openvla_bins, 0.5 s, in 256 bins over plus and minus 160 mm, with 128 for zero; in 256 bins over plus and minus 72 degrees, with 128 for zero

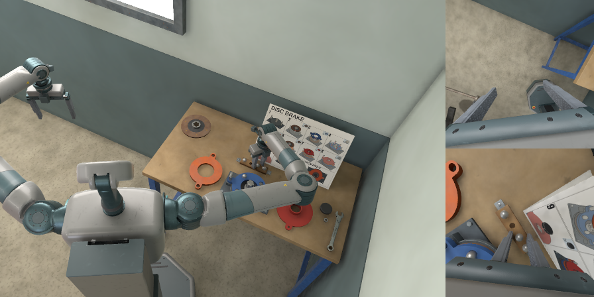R 178 81 1729, -8 60 80, 90 -30 32, 38. L -725 -144 1497, -8 60 80, 99 -2 12, 128. Base. Camera 1442, 8 -59 -80

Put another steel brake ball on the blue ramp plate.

130 117 106 128 128 128 35 128 128 128 128 128 128 255 128 128 128
